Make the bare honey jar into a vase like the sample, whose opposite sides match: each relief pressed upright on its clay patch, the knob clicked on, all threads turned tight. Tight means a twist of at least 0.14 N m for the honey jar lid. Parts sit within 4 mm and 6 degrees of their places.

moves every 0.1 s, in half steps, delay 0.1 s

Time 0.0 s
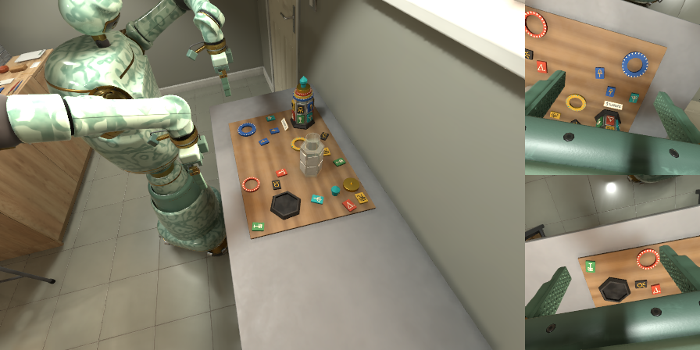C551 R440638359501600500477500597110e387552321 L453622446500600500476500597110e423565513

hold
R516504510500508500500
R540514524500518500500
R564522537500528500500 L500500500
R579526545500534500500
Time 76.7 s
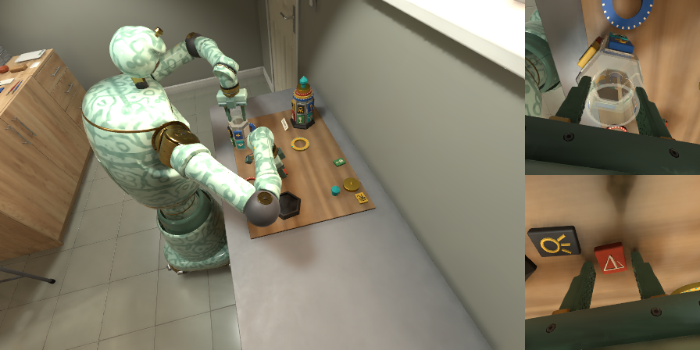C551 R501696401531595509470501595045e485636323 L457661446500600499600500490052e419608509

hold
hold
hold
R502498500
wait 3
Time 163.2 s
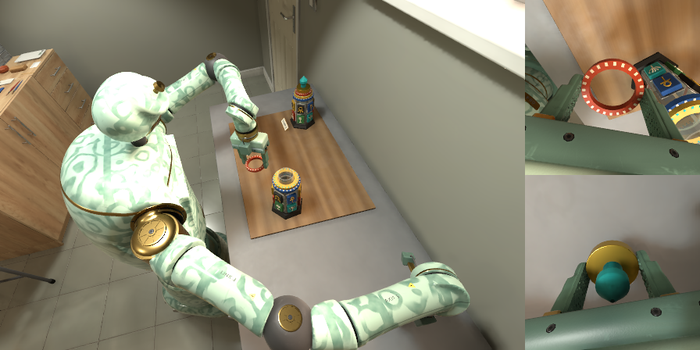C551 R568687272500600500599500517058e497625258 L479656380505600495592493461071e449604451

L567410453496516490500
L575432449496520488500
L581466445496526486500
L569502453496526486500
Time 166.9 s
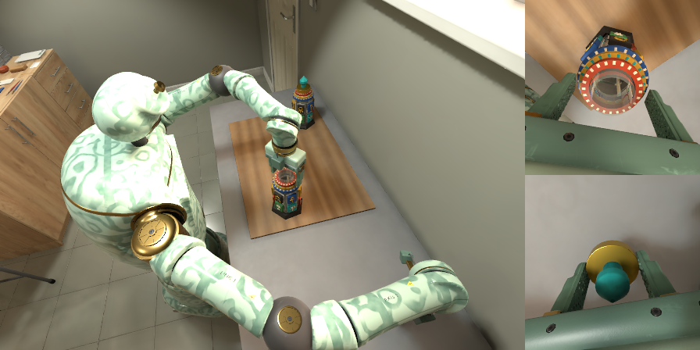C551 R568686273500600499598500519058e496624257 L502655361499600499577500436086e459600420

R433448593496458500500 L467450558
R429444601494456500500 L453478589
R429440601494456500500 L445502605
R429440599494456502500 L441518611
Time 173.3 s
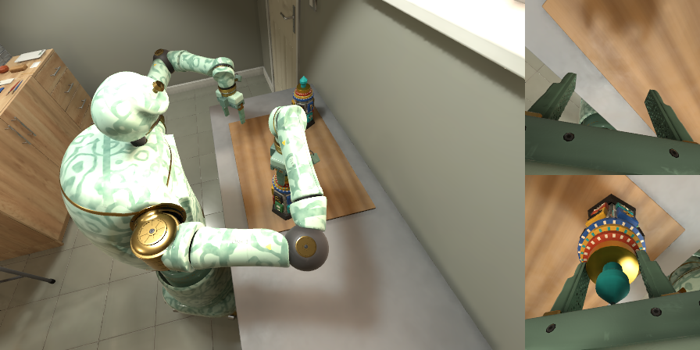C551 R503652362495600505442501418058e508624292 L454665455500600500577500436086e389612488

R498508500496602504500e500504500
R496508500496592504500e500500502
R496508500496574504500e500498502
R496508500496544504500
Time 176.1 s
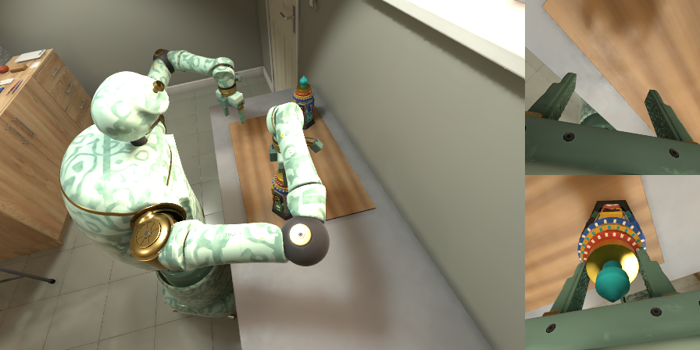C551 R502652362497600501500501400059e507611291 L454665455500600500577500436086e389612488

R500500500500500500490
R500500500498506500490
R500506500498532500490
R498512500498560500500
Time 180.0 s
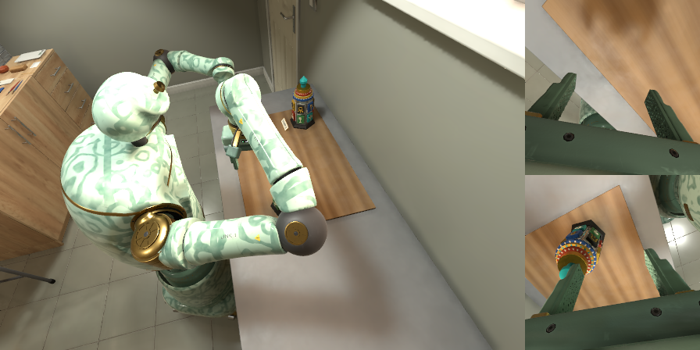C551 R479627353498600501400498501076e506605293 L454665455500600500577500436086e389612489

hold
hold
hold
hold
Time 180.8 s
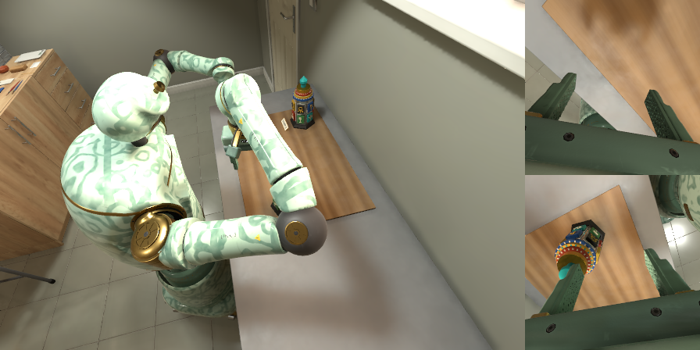C551 R479627353498600501400498501076e506605293 L454665455500600500577500436086e389612489

done
